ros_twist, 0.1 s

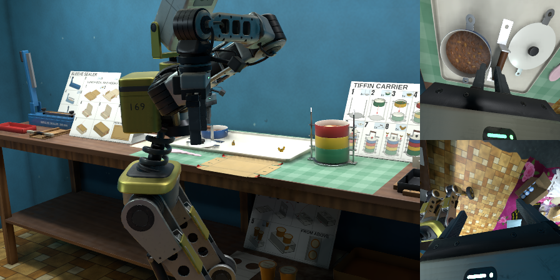R 160 -554 1116, 0 0 -100, 0 -100 0, 110. L 46 754 866, 0 0 -100, -52 -86 0, 20. Base. Camera 279 -1590 1349, -9 97 -23, 100 8 -5

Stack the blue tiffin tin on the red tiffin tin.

right_twist: {linear: {x: 0.000, y: 0.000, z: 0.000}, angular: {x: 0.00, y: 0.00, z: 0.00}}
right_gripper: {position: 0.110}
left_twist: {linear: {x: 0.054, y: -0.003, z: 0.050}, angular: {x: 0.00, y: 0.00, z: 0.87}}
left_gripper: {position: 0.020}
cmd_vel: {linear: {x: 0.000, y: 0.000}, angular: {z: 0.00}}
